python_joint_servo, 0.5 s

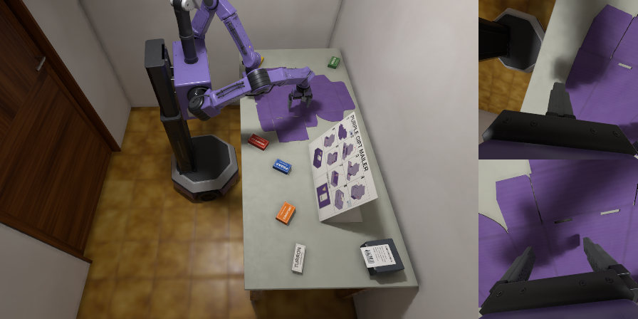R joints 122 6 32 70 -14 -73 -36, 600 -120 44, 0 0 -100, -100 4 0, 94. L joints 159 -6 39 120 -2 -47 -23, 354 21 66, 0 0 -100, 100 8 0, 0. Torso joints 618. Base. Camera 113 -1143 1193, 7 53 -85, 99 -16 -1
right.servo_j([2.132, 0.113, 0.558, 1.224, -0.242, -1.282, -0.632])
right.gripper.move(0.094)
left.servo_j([2.769, -0.104, 0.687, 2.102, -0.034, -0.818, -0.403])
left.gripper.move(0.000)
torso.move(0.618)
base.move(0.000, 0.000, 0.000)

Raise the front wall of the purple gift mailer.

right.servo_j([2.131, 0.114, 0.558, 1.223, -0.241, -1.282, -0.633])
left.servo_j([2.727, -0.143, 0.689, 2.099, -0.068, -0.753, -0.428])
base.move(0.000, 0.000, -0.001)
